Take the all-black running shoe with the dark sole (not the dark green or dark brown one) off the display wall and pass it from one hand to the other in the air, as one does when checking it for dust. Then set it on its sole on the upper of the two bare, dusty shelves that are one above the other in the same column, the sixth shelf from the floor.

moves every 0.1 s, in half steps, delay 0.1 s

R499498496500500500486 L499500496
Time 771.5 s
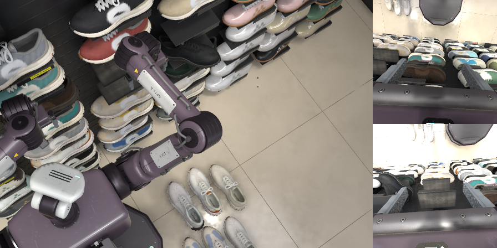C571 R487866415500600500416500446110e522800348 L408851362500600500416500446110e371787289

R502502499502498499500 L501502498502500499500
R506510505506498498500 L507504502503498497500
R514524511510494499500 L513512509507496494500
R523538520516490499500 L521522515510494491500
R532554530522488498500 L532530522512492486500
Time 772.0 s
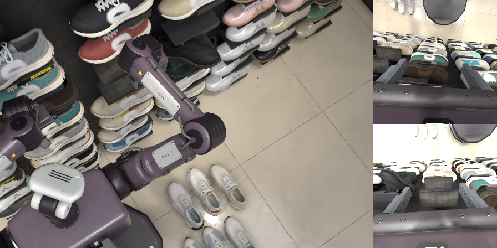C571 R489871418501600506418504443096e525802348 L410853364503600504417504444110e367788291

R539568538528484496500 L540536530516492483500
R542574544532482495500 L546542534519490480500
R542574544532482495500e540544480 L551544537520488477500
R542574542533482492500 L551546539520488475500
R544574541533482490500 L549546538520488475500
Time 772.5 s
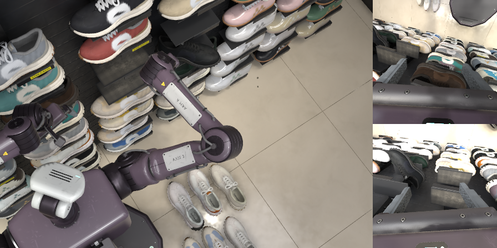C571 R501890430501595532428523434096e538815345 L423865374520596520426528439110e354796303

R544574543532482488500 L551546537519488473500
R544574543534484488500 L551546539519488473500
R544574543534484488500 L551544539519490473500
R546572543532484488500 L551544537519490473500
R546572543531486486500 L551546537517490474500
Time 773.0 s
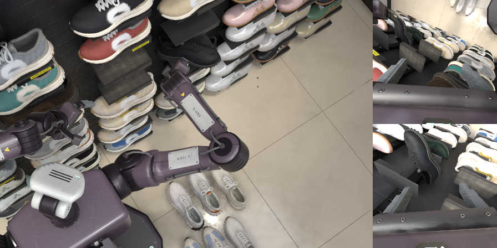C571 R512912443503580560443550435096e544824341 L437877385539583540444556439110e347807315

R548572542533488484500 L549546538517490474500
R548572542533488484500 L549544539517492472500
R548572542532488482500 L549546539517492472500
R548572542534488481500 L549546538517492472500
R549572539534490481500 L549544538517492472500
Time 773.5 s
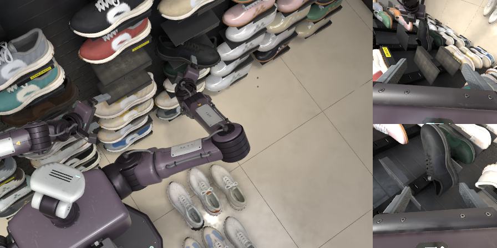C571 R525933455505558581460575448096e547833351 L452890397554563555467577445110e347821329

R549570538532492480500 L547544538517494472500
R549570538531492478500 L546544536516494470500
R547570538533492478500 L546542534514494471500e527574540
R545568539532494480500 L543540533513496475500e534572536
R539560534528494481500 L538534528512498478500e534566529
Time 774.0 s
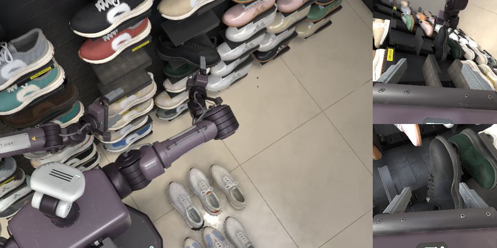C571 R538953467506531595479593471096e543857374 L465902408565538566493589455110e352841342

R533548528525496484500 L529526520511498480500e527558521
R522534518519498488500 L520518513508498485500
R513520509512498492500 L512510505506498492500
R509508503507500496500 L506504500
hold
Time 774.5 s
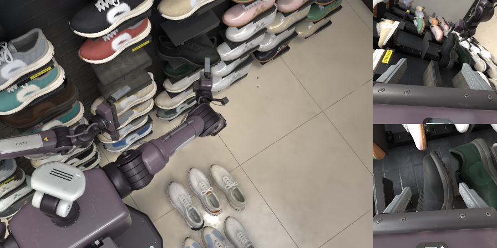C571 R544964473505513599490599487096e533882384 L472908413568524570507592461110e358854347

hold
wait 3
R499496496 L499498496
R498494494 L498498494499500498500
hold
L499498496
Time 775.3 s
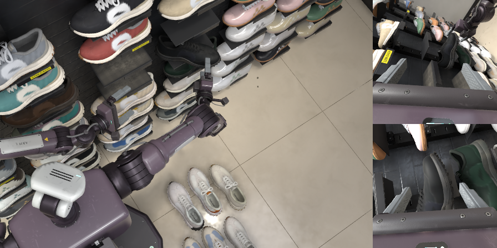C571 R545964473506513599490599488096e532883384 L472908413568524570507592461110e359855347

hold
hold
R500498506
R499500519
R500502534
R501506546
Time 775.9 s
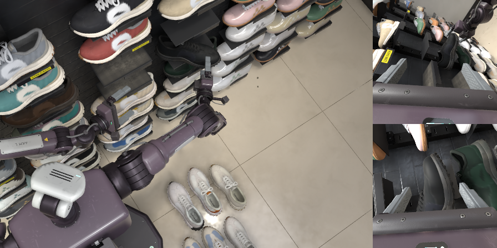C571 R545964475506512599490599488096e532884384 L472908413568524569507592461110e358855347

R504504547500502500500
R502502541
R501500531
R501500518
R500498506
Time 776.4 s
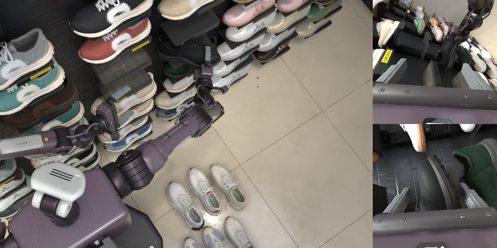C571 R545966488506512599490599488096e527890386 L472908413568524569507592461110e358855347

hold
hold
R499496498499500498460
R499496498500500500460
R499496496500500500460
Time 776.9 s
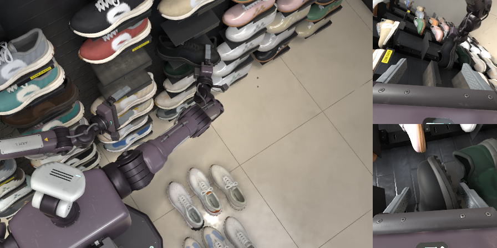C571 R546966489506513599491599488096e526891386 L472908413568524569507592461110e358855347

hold
R499496496500500500460
R499496496500500500460
R499498496500500500490
R497502497500500500490
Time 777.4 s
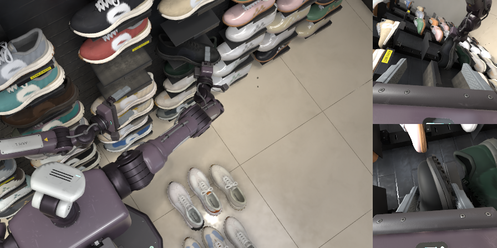C571 R546965489507512599490599489061e526890386 L472908413568524569507592461110e358855347

R497504497498500501490
R498502499498500501490
R499500498498500499490
R498502499498500499490
R499502498498500499490
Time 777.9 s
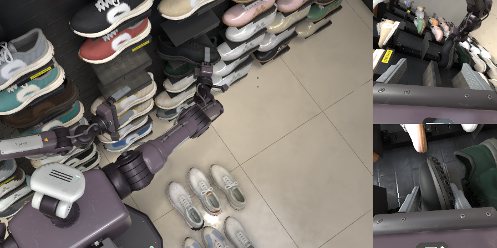C571 R546966489507512599490599489057e526891386 L472908413568524569507592461110e359855347

R499500498498500501490
hold
hold
R499498498
R501494496
R503488489
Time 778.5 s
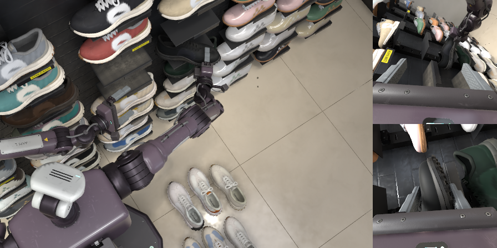C571 R546966489507512599490599489056e526891386 L472908413568524569507592461110e359855347

R509480481
R517476472
R521476465
R523482458
R528488454
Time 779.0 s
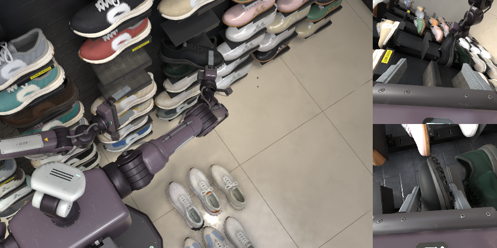C571 R550962482507513599491599488056e531885385 L472908413568524569507592461110e358855347

R531490449
R531492445
R532490440500498500500
R527488436
R515476431500496500500
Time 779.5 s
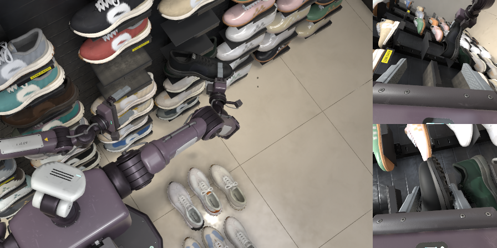C571 R559960468506513599491599487056e535881381 L472908413568524569507592461110e358855347

R498464430498494501500
R473450439496490501500
R450442450496486501500
R435436463496486501500
R429434471494486502500
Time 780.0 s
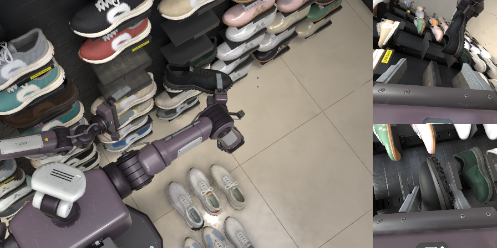C571 R553949451498517598492598483056e541867378 L472908413568524569507592461110e358855347

R425434474494486502500e516420468
R423434473496484501500e512430465
R422434471496484501500
R422434471494484502500
R423434473494484502500
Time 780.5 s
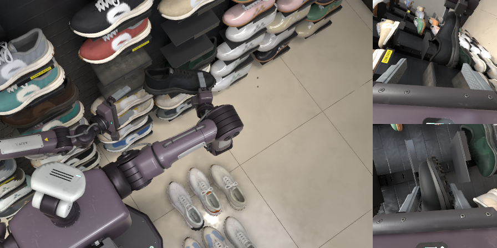C571 R533932444485523596496597476056e544845369 L472908413568524569507592461110e359854347

R425434472495484504500
R434442474495486504500
R444452479496490501500
R460468485498492501500
R476480490499494502500
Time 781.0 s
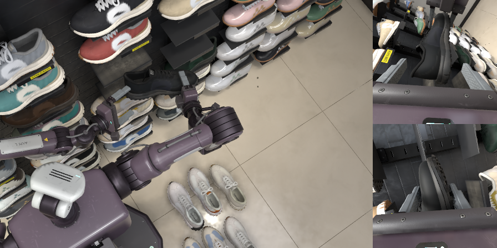C571 R515917438474528592498596471056e541826361 L472908413568524569507592461110e359855347

R490488495
hold
hold
hold
L511498503498500499500
L526500509493500496500
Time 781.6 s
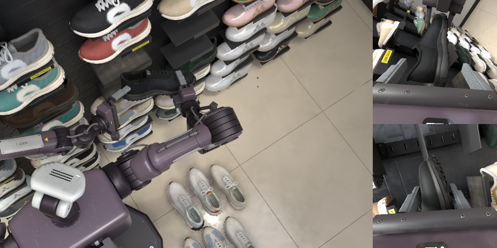C571 R514916438472528592498595470056e540824360 L472908413568524569507592461110e359855347

R499498496 L537504518488498495500
L538506528486498496500
L528510531489498497500
R499496496501500502500 L516512531493498498500
L504510522
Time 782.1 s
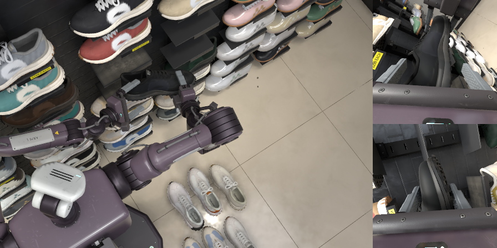C571 R514916438472528592498595470056e540824360 L481910420568529568511587452110e366859349

L498504513499500498500
hold
L499500498
hold
L499498496500500500495
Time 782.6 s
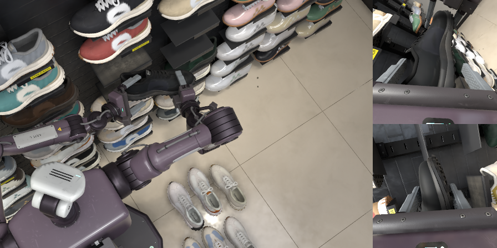C571 R513915437472528592498595470056e540824360 L481912424568529567512586451110e369861350

hold
hold
hold
L499498496500500500495
hold
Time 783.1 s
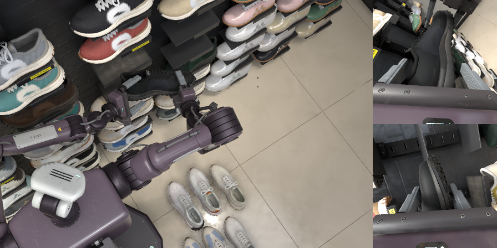C571 R514916438472528592498595470056e540824360 L481912424568529567512586451100e369861350

L499498498500500500495
hold
L501498496500500500495
hold
L499498496500500500495
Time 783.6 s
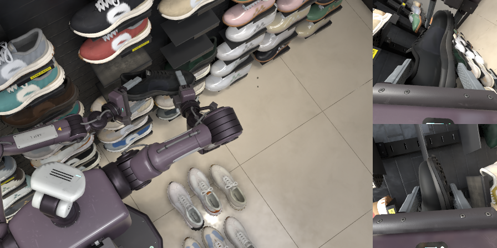C571 R514916437472528592499595470056e540824360 L481912424568529567512586450090e369861350

L499498496
L499500496500500500495
hold
L499498496500500500495
hold
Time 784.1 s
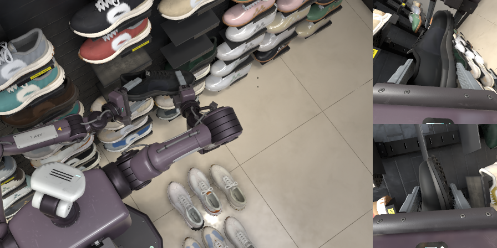C571 R513916437472529592500595470056e540824360 L481912424568529567512586450083e369861350

L499498496502500499495
hold
L499500496500500500504
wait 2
R499496498499502504540
hold
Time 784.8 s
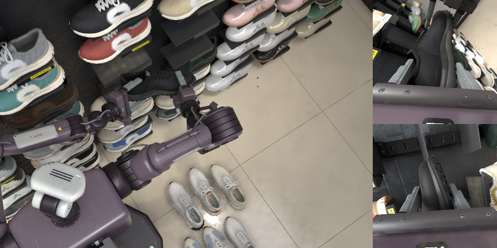C571 R513916437472529592500595470055e540824360 L482912424568529567511586451082e369861350

hold
hold
hold
R498500494500500500500
R501498489 L499494496501500498504
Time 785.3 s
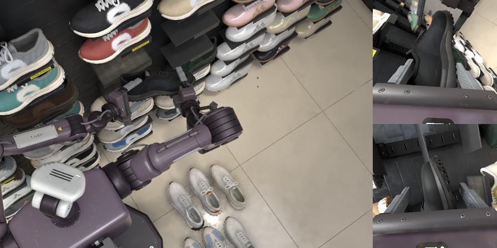C571 R514915438472528592498595470095e540823360 L481912424568530567511586450083e369860350

R504494480
R510488464
R514482448
R517480439e497482476 L496494495504500499500
R518478434e501482460 L491492492508502500500
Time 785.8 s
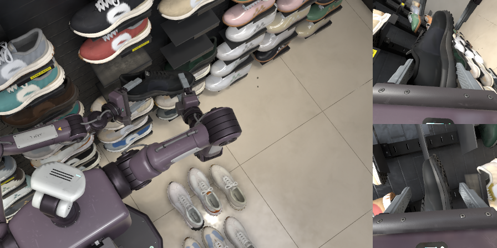C571 R516913429472529592498595470095e539821358 L481912424568530567511586450083e369860350

R515480439e501484460 L483488486515506502500
R513484452e499488463 L475482478522510504500
R508490470e502494470 L466480477526510505500
R502496487e502500485 L459480481526506505500
L460486498522494504500
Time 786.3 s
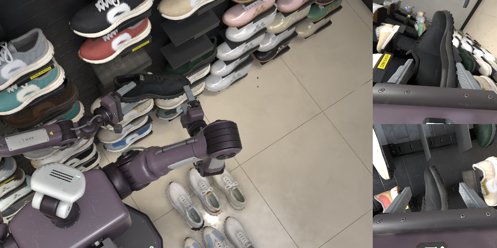C571 R520909417472528592498595470095e538816348 L475908419572520567505594466083e364857348

L461492518514478504500
R499498498 L467498529507468502504
L470498532504466501500
L470500532504466499500
L468500533504466499500
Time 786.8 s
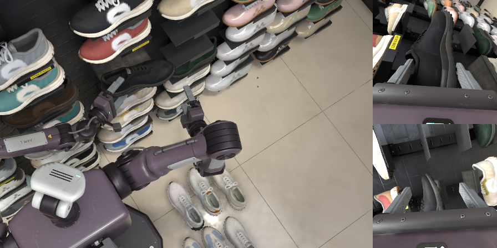C571 R520909417472528592498595470095e538816347 L465908426552516584508597476084e362858348

L468498533502468499504
L473500527502470499500
L477498521502474499504
L485498513501482498504
L492500507500490500500
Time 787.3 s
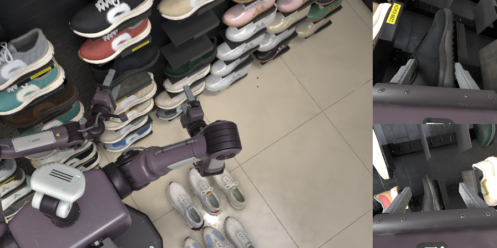C571 R520909417472528592498595470095e538816347 L458908435527515595514597481078e366864349

hold
hold
L499498496500500500495
hold
L499498496500500500495
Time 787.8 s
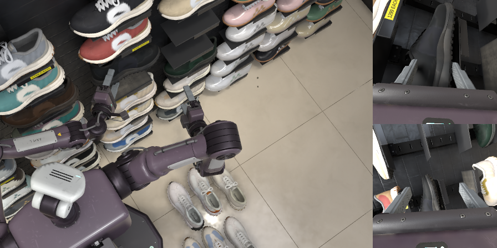C571 R520909417472528592498595470095e538816347 L457908435524515596515597481068e367865349

hold
L499498496500500500495
hold
L499498496502500499495
hold
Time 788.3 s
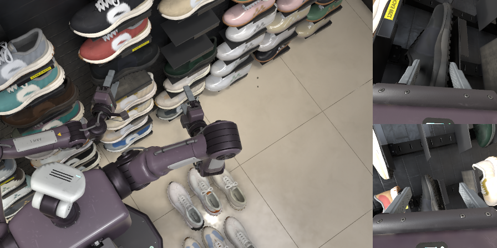C571 R520909417472528592498595470095e538816347 L457909435524515596515597481053e367865349

L501496498500500500495
hold
L499498496500500500495
hold
L499498496500500500495
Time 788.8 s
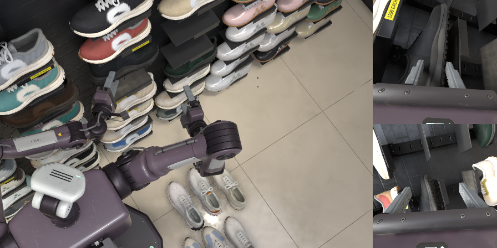C571 R520909417472528592498595470095e538816347 L457909435524515596515597481043e367865349

hold
L499498496502500499495
hold
L499496498500500500495
hold
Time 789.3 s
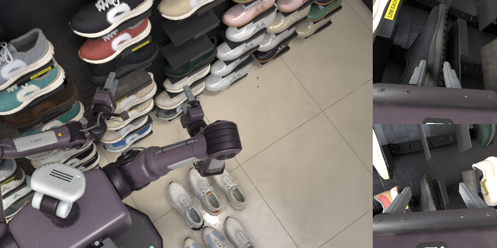C571 R520909417472528592498595470095e538816347 L457909435524515596515597481029e367865349

L499498496500500500495
hold
L499498498500500500495
L499498498
L499498496500500500495
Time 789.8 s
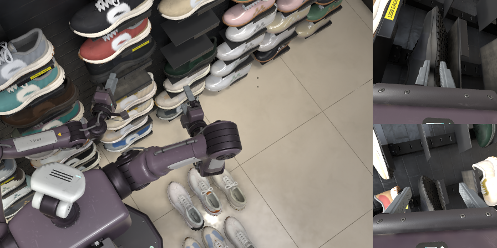C571 R520909417472528592498595470095e538816347 L457908435524515596515597481019e367865349

hold
L499498498502500499540
L499498498502500499540
L499498498500500500540
L499498496500500500540
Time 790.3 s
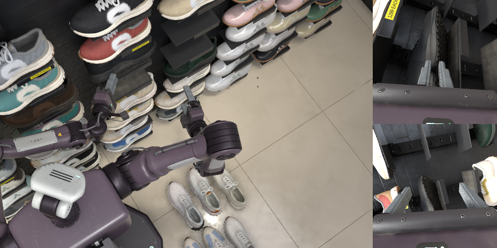C571 R520909417472528592498595470095e538816347 L457908435524515596515597481014e368865349

L499498496500500500540
L499498496500500500540
L499498498500500500540
L499498498500500500540
L499496498502500499540
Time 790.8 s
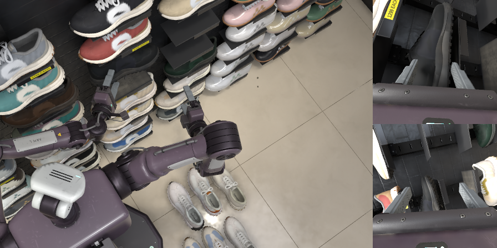C571 R520909417472528592498595470095e538816347 L457909435524516596515597480073e367865349

L499496498502500499530
hold
hold
hold
L499502498
L498506499
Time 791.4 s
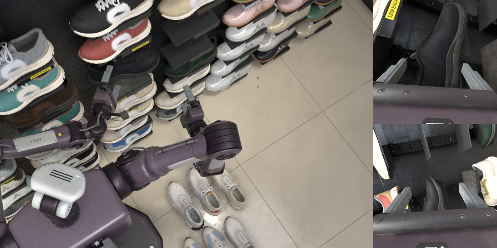C571 R520909417472528592498595470095e538816347 L457908435524515596515597481110e367865349

L498510499
L498512499
L499510498
L499506498
hold
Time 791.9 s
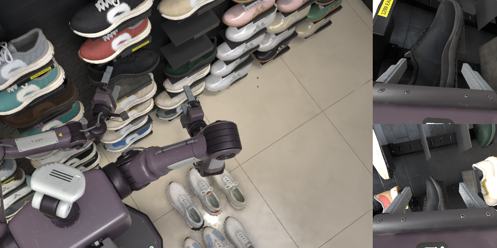C571 R520909417472528592498595470095e538816347 L457912436524515596515597481110e368865350

L499500496
hold
hold
L508496485500502500500
L520496475500504500500
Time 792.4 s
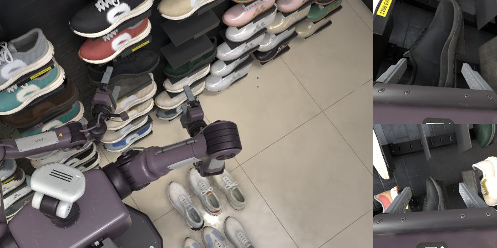C571 R520909417472528592498595470095e538816347 L457912436524515596515597481110e369865350

L544494479500516500500
L559492487500524500500e518500503
L539492492500518500500e501520498
Le490538495
L498498499e489548493
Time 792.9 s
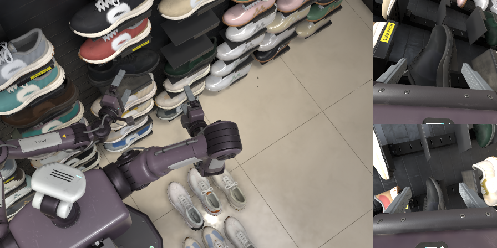C571 R520909417472528592498595470095e538816347 L467911432537515592512597479110e370866350

L498498499502500499495e493550492
L515496508502510499500e503534495
L540490523500524500500e515514500
L544490535500526500500
L529494539500520500500
